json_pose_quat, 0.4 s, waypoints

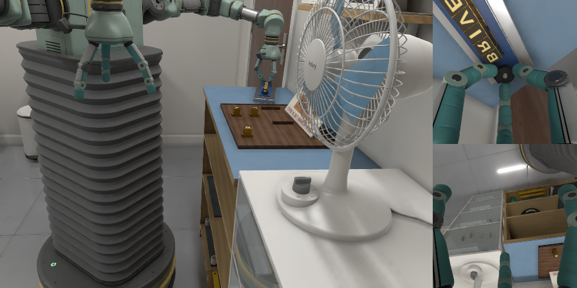R 384 -239 199, 0 0 -100, 0 100 0, 142, tips 0 -82 147, 71 41 147, -71 41 147. L 332 649 54, 0 0 -100, -91 -41 0, 25, tips 0 21 147, 17 -10 146, -18 -10 146. Base. Camera 950 -710 391, -49 77 -41, 83 55 5
{"right": {"position": [0.384, -0.239, 0.199], "rotation": [0.001, 0.000, -1.000, 0.000], "gripper": 0.142, "thumb": [0.000, -0.082, 0.147], "index": [0.071, 0.041, 0.147], "middle": [-0.071, 0.041, 0.147]}, "left": {"position": [0.332, 0.649, 0.054], "rotation": [0.000, 0.838, -0.545, 0.000], "gripper": 0.025, "thumb": [0.000, 0.021, 0.147], "index": [0.017, -0.010, 0.146], "middle": [-0.018, -0.010, 0.146]}, "base": [0.000, 0.000, 0.000]}

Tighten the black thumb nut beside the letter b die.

{"left": {"position": [0.332, 0.649, 0.053], "rotation": [0.000, 0.838, -0.546, 0.000], "gripper": 0.006, "thumb": [0.000, 0.013, 0.144], "index": [0.010, -0.006, 0.144], "middle": [-0.010, -0.006, 0.143]}}
